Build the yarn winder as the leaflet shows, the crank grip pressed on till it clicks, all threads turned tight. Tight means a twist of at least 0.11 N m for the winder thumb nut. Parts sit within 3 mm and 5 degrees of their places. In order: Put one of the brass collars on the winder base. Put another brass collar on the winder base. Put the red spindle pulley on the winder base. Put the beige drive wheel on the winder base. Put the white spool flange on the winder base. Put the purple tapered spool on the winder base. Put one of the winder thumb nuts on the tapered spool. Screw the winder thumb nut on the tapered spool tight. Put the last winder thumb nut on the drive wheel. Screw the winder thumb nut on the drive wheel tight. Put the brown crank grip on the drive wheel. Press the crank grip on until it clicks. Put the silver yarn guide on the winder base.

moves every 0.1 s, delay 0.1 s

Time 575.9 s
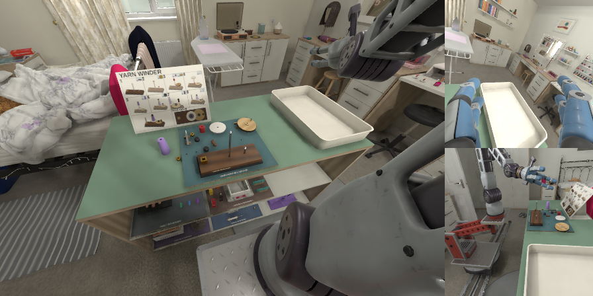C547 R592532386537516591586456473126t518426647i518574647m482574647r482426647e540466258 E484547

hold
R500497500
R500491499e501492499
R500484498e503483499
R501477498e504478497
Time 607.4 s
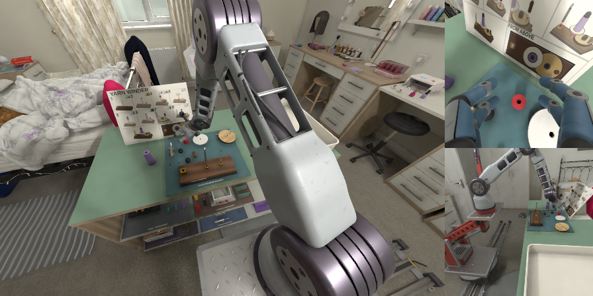C547 R445642408444573539556500583066t518459647i518542647m482542647r482458646e502514341 E484547

R500510500t500511500i500489500m500489500r500511500
R500508500t500511500i500488500m500488500r500512500
Rt500511500i500488500m500488500r500512500
R500501500t500511500i500488500m500488500r500512500
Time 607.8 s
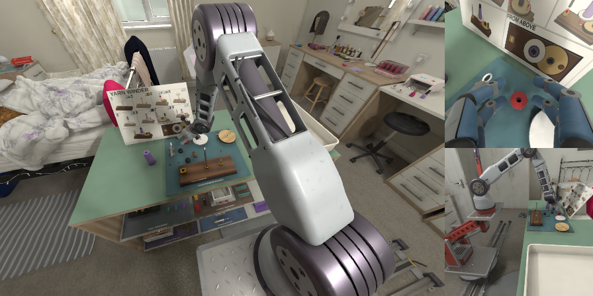C547 R445647407444573539556500583041t518472647i518529647m482529647r482471647e501518343 E484547

Rt500505499i500492498m500493498r500507498
Rt500511496i500483494m500484494r500516494
Rt500516493i500476489m500474489r500526489
Rt500516493i500478490m500472488r500527488
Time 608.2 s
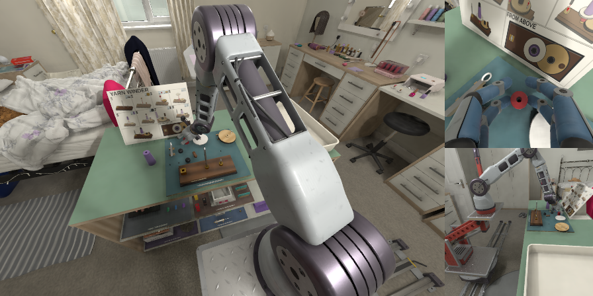C547 R446648407444573539556500583016t518483645i518516645m482521646r482479646e501518343 E484547

Rt500509496i500487494m500473488
Rt500502498i500497498m500479491r500522491
Rt500495502i500506503m500488496r500512496
Rt500489503i500515505m500498499r500502499
R501498499t500490503i500514505
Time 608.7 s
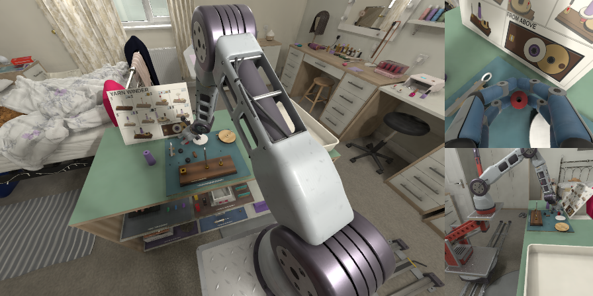C547 R445648407444573539556500583001t518489643i518506641m482520646r482480646e501518343 E484547

R503489496t500499501i500502501m500489497r500511497
R507479490500499500500t500511496i500486494m500479492r500521492
R514472479499497500500t500517493i500478489m500472488r500528488
R520468471499495500500i500483492
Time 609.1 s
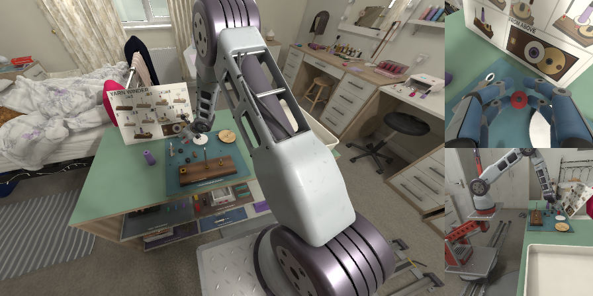C547 R447643405443573538556499583008t518487644i518511643m482520646r482480646e502514341 E484547

R522465468500494500500t500505498i500492497m500474489r500526489
R522465468500493500500t500498501i500501501m500483494r500517494
R522464468500491500500t500492503i500511504m500493498r500507498
R522463468499491500500t500489503i500515505m500498499r500502499
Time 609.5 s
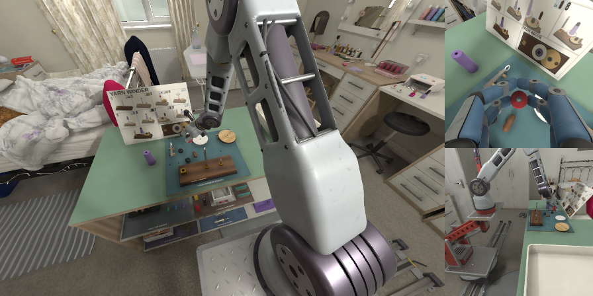C547 R457626390440573533547500588000t518491642i518505641m482520646r482480646e513495328 E484547

R521463469499491500500t500494502i500509503m500494498r500506498
R521463469500491500500t500504499i500495498m500484495r500516495
R522464468500491500500t500514494i500481491m500474489r500526489
R523466466499492500500t500515494i500480491m500473488r500528488
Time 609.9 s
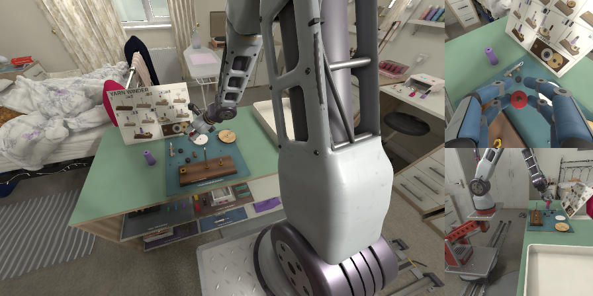C547 R465612378436573526537499593014t518484644i518514644m482520646r482479646e521484318 E484547

R525473464499493499500t500509496i500487494m500473488r500527488
R525481463499493499500t500502499i500496499m500478491r500522491
R521492469499495500500t500495502i500506503m500487496r500512496
R517501476500497500500t500489504i500515506m500498500r500502500
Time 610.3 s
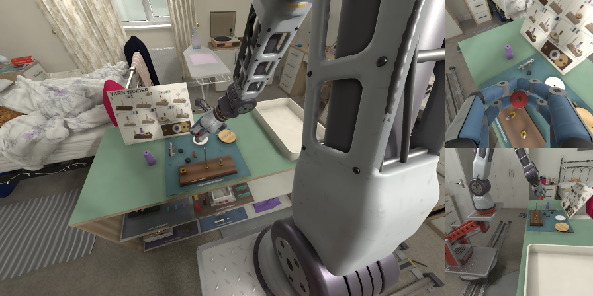C547 R475600363434573519527500596000t518492642i518504640m482520646r482480646e530474302 E484547

R509503487i500514505
R503501495t500499500i500502500m500489496r500511496
Rt500510496i500486494m500479492r500521492
Rt500516493i500478489m500472487r500528487
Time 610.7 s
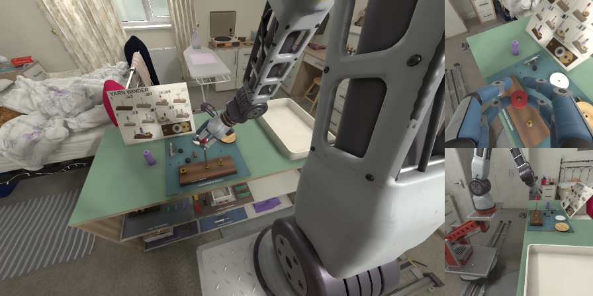C547 R480600356434573517525499597017t518483645i518516645m482521646r482479646e532473299 E484547

Ri500483492
R500503501t500505498i500493497m500476489r500524489
R501507501t500497501i500504502m500486495r500514495
R501509501t500490504i500514505m500496499r500504499
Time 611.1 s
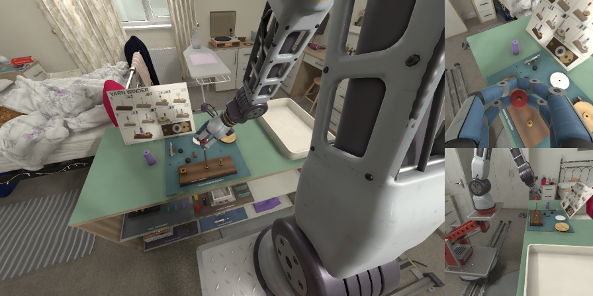C547 R480601356434573517524500597000t518492642i518504640m482520646r482480646e532474300 E484547

R501510500t500489504i500515506m500498500r500502500
R500516500t500497501i500504502m500490497r500510497
R500523500500500501500t500509496i500488495m500480492r500520492
R500531500500500503500t500516493i500478489m500472487r500528487
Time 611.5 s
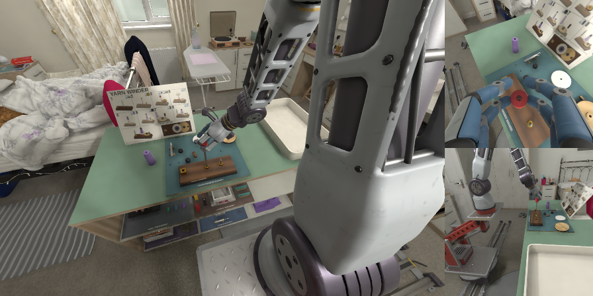C547 R480606357434573517524500597017t518483645i518516645m482521646r482479646e531475305 E484547

R501535500501500503500i500482491
R501538501501500503500t500506498i500491496m500474489r500526489
R501538500t500500501i500500501m500482493r500519493
R500539500500500501500t500493503i500509504m500492498r500509498
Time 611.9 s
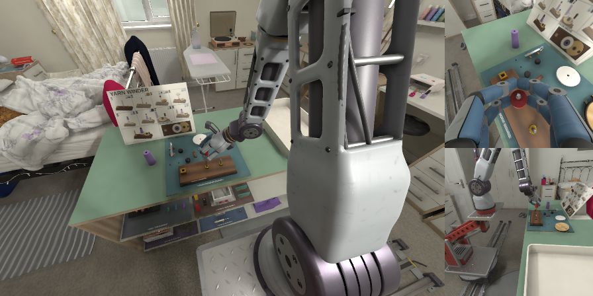C547 R480623356431570517524500597000t518492642i518504640m482519645r482480646e528488325 E484547

R500537500t500489504i500515505m500499500r500502500
R500528501t500492503i500511504m500496499r500505499
R500516500t500503499i500497499m500487496r500514495
R500507500t500513494i500483492m500477490r500524490
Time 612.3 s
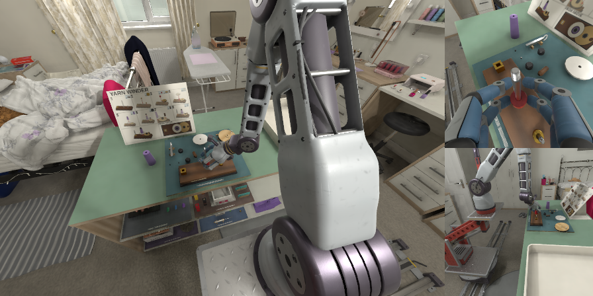C547 R480635356430569517524500597016t518483645i518515645m482520646r482478646e526497335 E484547

Rt500515493i500479490m500473488r500528488
Rt500509496i500486494m500475489r500527489
Rt500502499i500496498m500479491r500523491
Rt500485505i500503503m500502500r500499500
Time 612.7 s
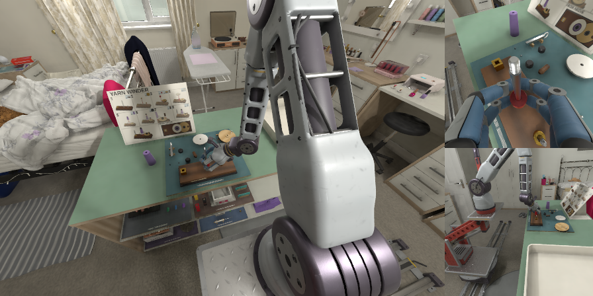C547 R480637356430570517524500597000t518492642i518503640m482519645r482480646e526499337 E484547

Rt500483505i500511505m500505499r500493500
Rt500483504
Rt500488501i500510503m500505498r500494499
Ri500509502m500509501r500493500
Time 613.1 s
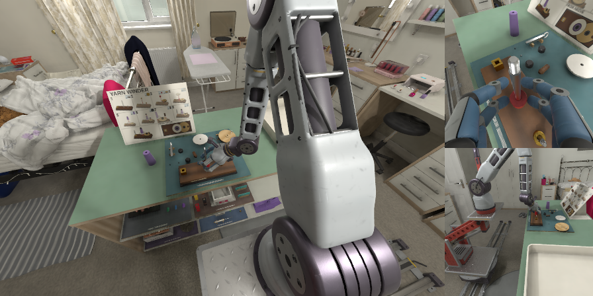C547 R480637356430570517524500597025t518473647i518514645m482523644r482473646e526499337 E484547

Ri500509502r500495501
Ri500509501m500505502r500497501
Ri500508501
Ri500508500m500501501
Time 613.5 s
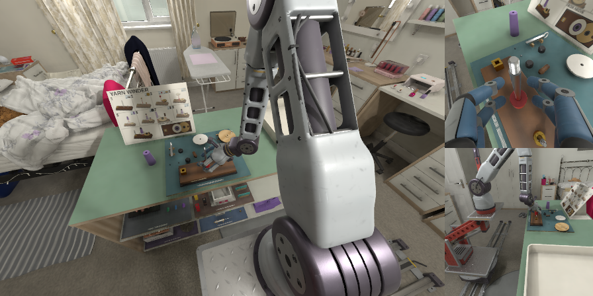C547 R480637356430570517524500597038t518469647i518523647m482531646r482469646e526499337 E484547

Ri500507500
hold
hold
R511494498501499500500t500499500i500503500m500501500r500499500
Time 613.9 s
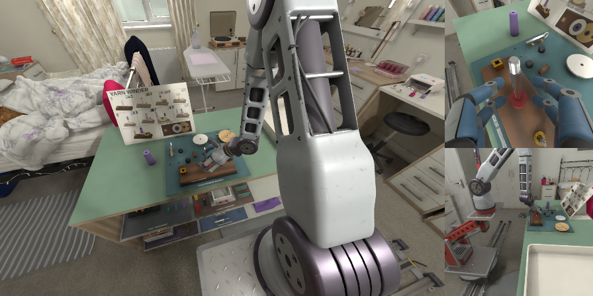C547 R480637356430570517524500597045t518469647i518530647m482531646r482469646e526499337 E484547

R524487499501496500500t500495500i500506500m500505500r500495500
R532482509501492501500t500492500i500509500m500508500r500492500
R532482521502488501500t500490500i500510500m500511500r500490500
R528486532503485501500t500489500i500511500m500511500r500489500
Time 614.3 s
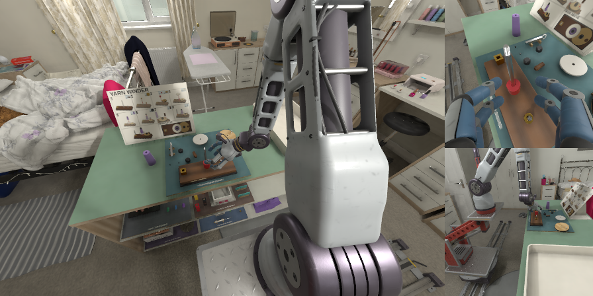C547 R492630360428568511513498599061t518461647i518538647m482538647r482462646e538495334 E484547

R522492540503483501500t500489500i500512500m500512500r500488500
R518497544503483501500t500489500i500512500m500512500r500488500
R516499545503483501500t500489500i500512500m500512500r500488500
R514503546502484502500t500489500i500511500m500511500r500488500
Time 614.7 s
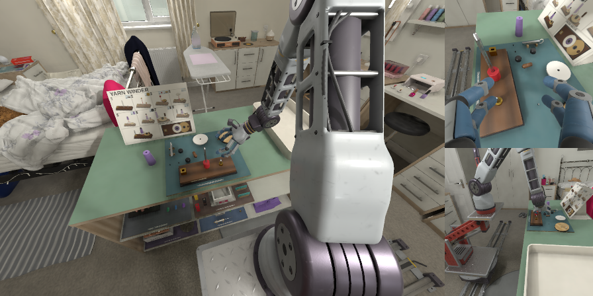C547 R500628378426567496488493599089t518447647i518553647m482553647r482448647e545500340 E484547

R512507547502486502500t500489500i500511500m500511500r500489500
R510511548502491501500t500488500i500511500m500511500r500489500
R507513548501495500500t500489500i500512500m500512500r500489500
R504516546t500492501i500511500m500511500r500489500
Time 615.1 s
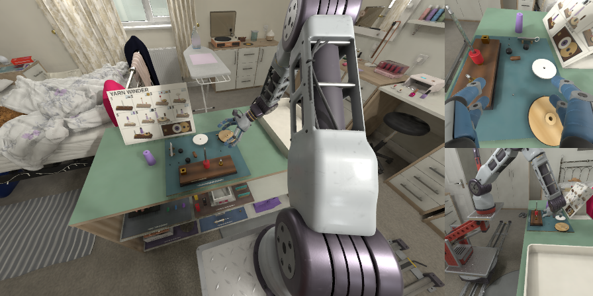C547 R505632398426566485473491596119t518432647i518567647m482567647r482433647e547515351 E484547

R503517543t500494500
R502514535i500503500
R501511526
R500506514
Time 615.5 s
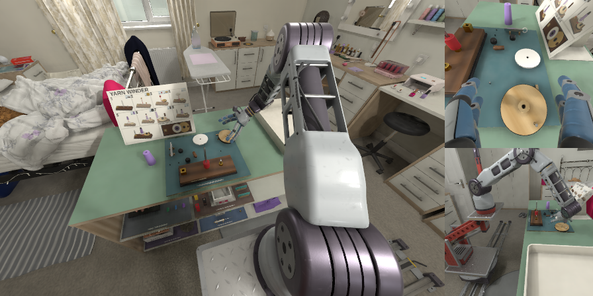C547 R506638414426566485473492596126t518426647i518574647m482574647r482426647e548528358 E484547

hold
hold
hold
R500508500t500502500i500498500m500498500r500502500
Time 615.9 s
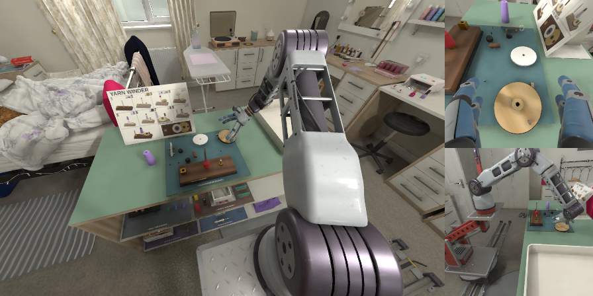C547 R506639415426566485473491596126t518426647i518574647m482574647r482426647e548529358 E484547

R500516500t500505500i500495500m500495500r500505500
R500520500
R500518500i500498500m500498500r500502500
R500516501t500506502i500491503m500491503r500510503
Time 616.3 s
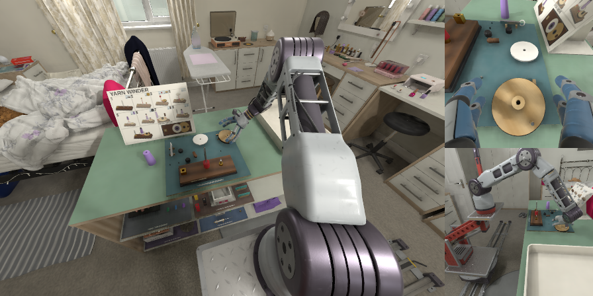C547 R506645415426566485473491596123t518431647i518569647m482569647r482431647e548533360 E484547

R499513500499500500500t500499500i500500499m500500499r500501500
R499507500t500502501i500495501m500495501r500505501
R500502500t500509501i500487502m500487502r500513502
Rt500500499i500500499m500500499r500499500
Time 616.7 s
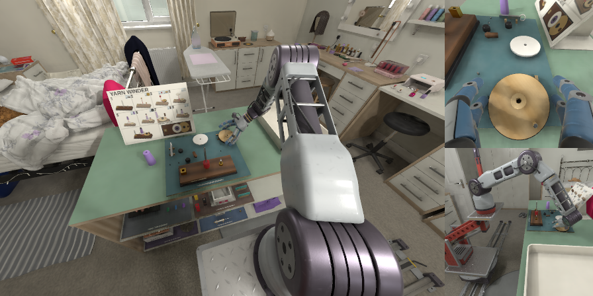C547 R506650415426566485473492596116t518433648i518565648m482565648r482436648e548538362 E484547

Rt500496498i500506498m500506498r500493498
Rt500498498i500505497m500499498r500501498
Rm500490501r500502499
Rm500488502r500511502
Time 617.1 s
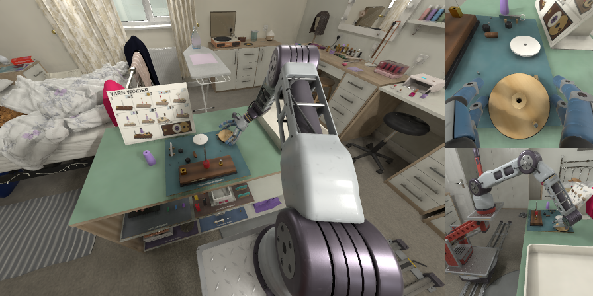C547 R506650415426566485473492596113t518435647i518564647m482561647r482438647e548538362 E484547

Rm500487501r500512501
Rm500484501r500517502
Rm500483501
Rm500483502
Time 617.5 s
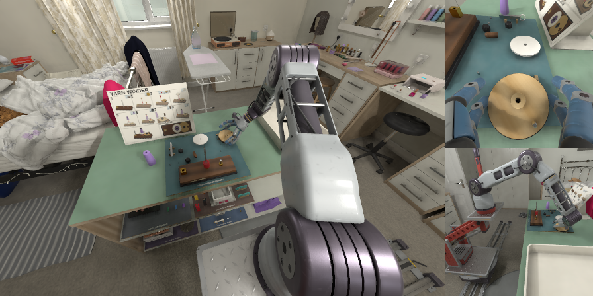C547 R506650415426566485473492596111t518436646i518564646m482558648r482439648e548538362 E484547

hold
hold
hold
R499491495500501499500
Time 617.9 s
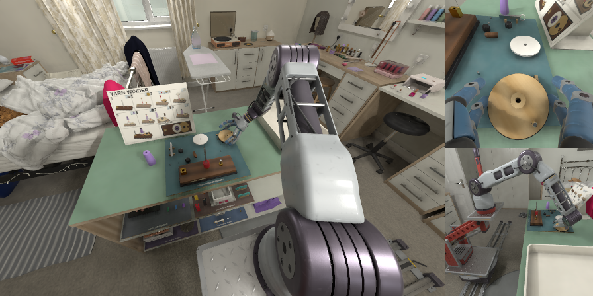C547 R506650415426566485473492596111t518436646i518564646m482558648r482439648e548538362 E484547

R498481488500503499500
R496473476500507499500
R494473466499510498500
R493474459498512497500
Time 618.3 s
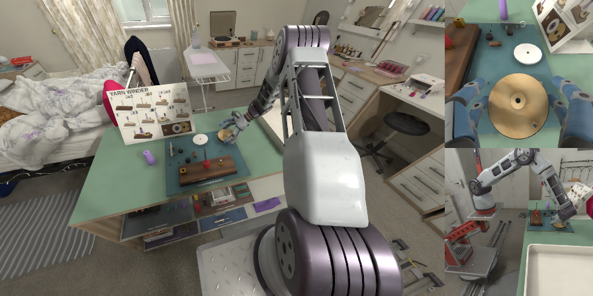C547 R504641408426567490480493598111t518436646i518564646m482558648r482439648e547527358 E484547

R492478458497514497500
R492480456498515497500
R492483455498516497500
R492486455497515497500
